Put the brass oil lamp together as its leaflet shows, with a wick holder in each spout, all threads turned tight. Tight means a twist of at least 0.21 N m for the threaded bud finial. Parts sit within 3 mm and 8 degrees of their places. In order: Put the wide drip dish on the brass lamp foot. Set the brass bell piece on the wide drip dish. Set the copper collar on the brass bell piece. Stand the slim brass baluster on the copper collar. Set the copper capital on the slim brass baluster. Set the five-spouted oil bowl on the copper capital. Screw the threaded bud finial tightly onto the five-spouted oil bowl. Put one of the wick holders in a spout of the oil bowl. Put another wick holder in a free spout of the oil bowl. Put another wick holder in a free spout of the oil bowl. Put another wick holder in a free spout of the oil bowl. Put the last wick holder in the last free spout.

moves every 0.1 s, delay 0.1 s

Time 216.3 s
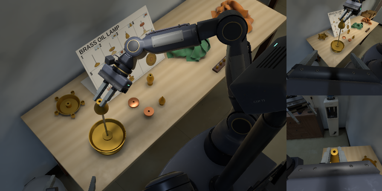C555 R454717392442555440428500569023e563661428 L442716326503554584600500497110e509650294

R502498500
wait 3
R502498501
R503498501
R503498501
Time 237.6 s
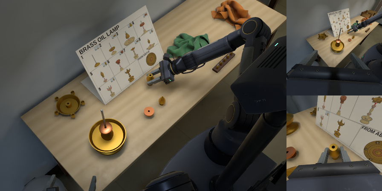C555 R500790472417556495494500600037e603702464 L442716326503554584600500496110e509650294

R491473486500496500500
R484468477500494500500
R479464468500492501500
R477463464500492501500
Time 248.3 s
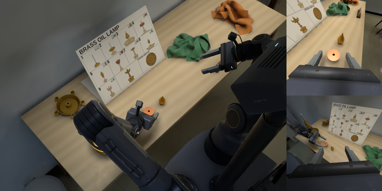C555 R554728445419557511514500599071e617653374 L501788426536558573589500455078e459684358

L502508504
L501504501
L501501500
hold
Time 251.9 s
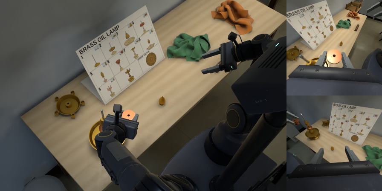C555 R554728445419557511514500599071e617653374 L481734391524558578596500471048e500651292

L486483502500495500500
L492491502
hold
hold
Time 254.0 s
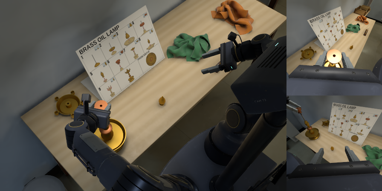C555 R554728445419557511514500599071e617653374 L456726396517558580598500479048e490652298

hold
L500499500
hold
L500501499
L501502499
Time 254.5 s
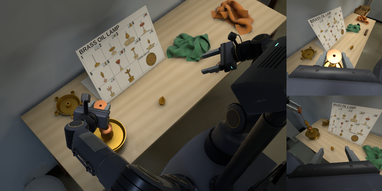C555 R554728445419557511514500599071e617653374 L456726396517558580598500479048e490652298

L501503499
L501503499
L500503499
L500503499
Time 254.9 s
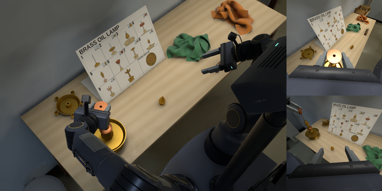C555 R554728445419557511514500599071e617653374 L456728396517558580598500479048e489652298

hold
hold
L501499500
hold
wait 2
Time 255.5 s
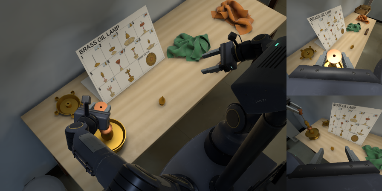C555 R554728445419557511514500599071e617653374 L456728396517558580598500479048e488653298

L501513499
L501527499
L500531499
L500526499
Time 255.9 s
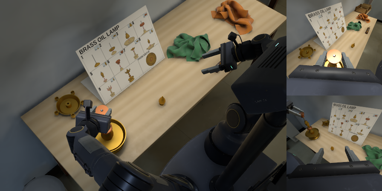C555 R554728445419557511514500599071e617653374 L456736396517557580598500479048e485653300

L500517499
L501509499500500500531
hold
hold
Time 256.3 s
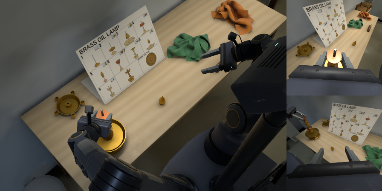C555 R554728445419557511514500599071e617653374 L456743396517557580598500479048e479655303

hold
hold
hold
L500500500
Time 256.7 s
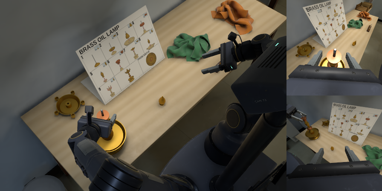C555 R554728445419557511514500599071e617653374 L456743396517557580598500479079e479655303

hold
hold
hold
L499491490
L495484480499500500496
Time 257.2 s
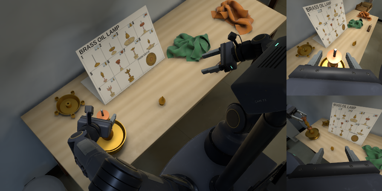C555 R554728445419557511514500599071e617653374 L456743396517557580598500479079e479655303

L487482478
L478486484500500500488
L464498498501500500500
L455512512501500500494
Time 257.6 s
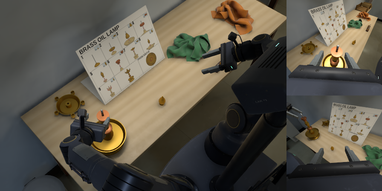C555 R554728445419557511514500599071e617653374 L451736388517558580598500480066e485654299

L454523522
L460526526501499500496
L464528530
L467529532501499501497
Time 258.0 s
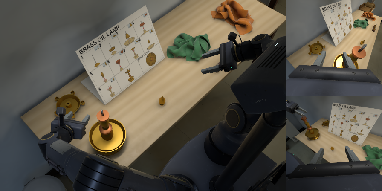C555 R554728445419557511514500599071e617653374 L434743395517557580598500479056e467662309

L470531533e464534524
L472533534501499500500
L474534534
L476535537502499500497
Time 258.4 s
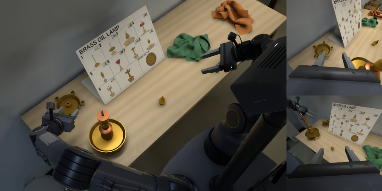C555 R554728445419557511514500599071e617654373 L418758410517556581598500480053e451676320

L479536537
L482536536
L487533532501499501500
L491528526501498501500
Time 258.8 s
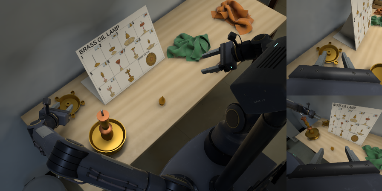C555 R554728445419557511514500599071e617654373 L408774426517555582598499480050e441693333

L496519517
L499511511501499500500
L500505506
L501503503
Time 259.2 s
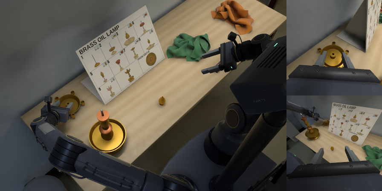C555 R554728445419557511514500599071e617654373 L405783434515554583598500482050e439704340

L501501501
hold
hold
hold
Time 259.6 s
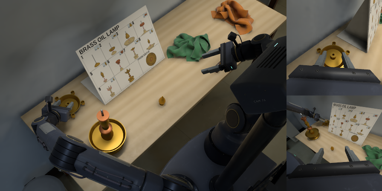C555 R554728445419557511514500599071e617654373 L406785435515554583598500482050e439705340

L501507504
L502514509
L502519511
L501517510
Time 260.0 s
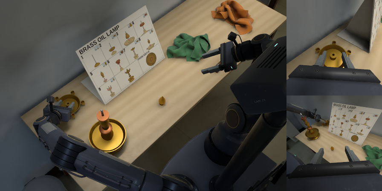C555 R554728445419557511514500599071e617654373 L406789438515554583598500482050e438708342

L501513507
L501507505
hold
L501500500
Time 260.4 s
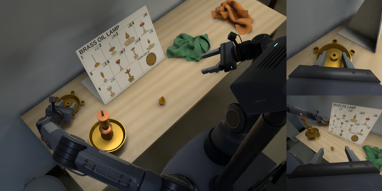C555 R554728445419557511514500599071e617654373 L406794441515554583598500482050e438714345

L501499499501499500460
L501499500501499500460
L501499500500500500460
hold
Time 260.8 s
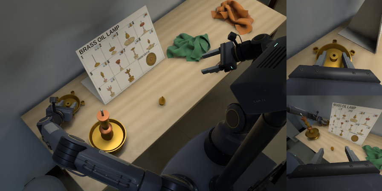C555 R554728445419557511514500599071e617654373 L406794441514553583599500483050e438714345

L500500499500500500461
hold
hold
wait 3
L501491499
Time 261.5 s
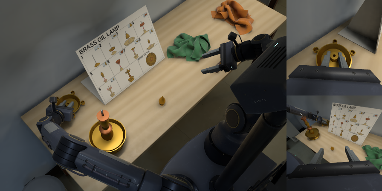C555 R554728445419557511514500599071e617654373 L406794441515554583598500483025e438714345

L501482498
L502469496501499501500
L504461492
L507454489500498500500
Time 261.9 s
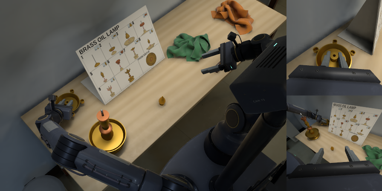C555 R553728445419557511514500599071e617654373 L407788440514554583599500483025e439708344

L509451486500497500500
L512449485500497500500
L513451484500497499500
L516451482501497500500
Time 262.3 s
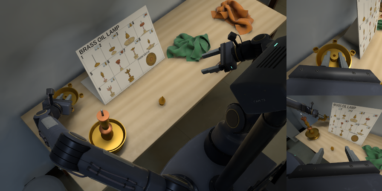C555 R554728445419557511514500599071e617654373 L410768434510554584599500488025e444690336

L518453481501496500500
L521454479500496500500
L524457478500497500500
L525460477500496500500
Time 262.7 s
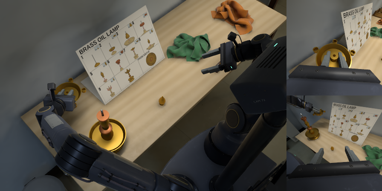C555 R554728445419557511514500599071e617654373 L417748426505554584600500493025e455673326

L527462477501496500500
L530465475501496500500
L533469473500496499500
L535473472500496500500
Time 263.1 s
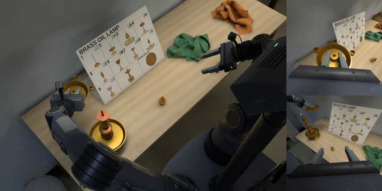C555 R554728445419557511514500599071e617653373 L429733416500553585600500500025e470660313

L537478472500495500500
L538485472500495500500
L539491471500495500500
L532499476500496500500
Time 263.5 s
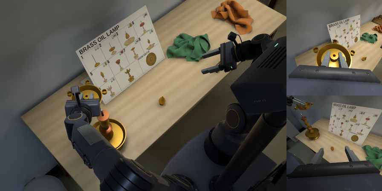C555 R554728445419557511514500599071e617653374 L444724404494554584600500507025e488653300

L523506483500496500500
L513508491
L506506496500499499500
L501503498
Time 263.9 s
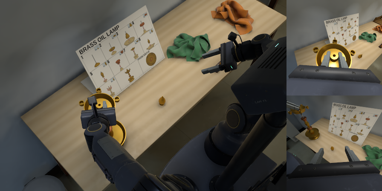C555 R554728445419557511514500599071e617653374 L455725396489554584599501513025e498652292

hold
hold
hold
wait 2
L501498500501500501500
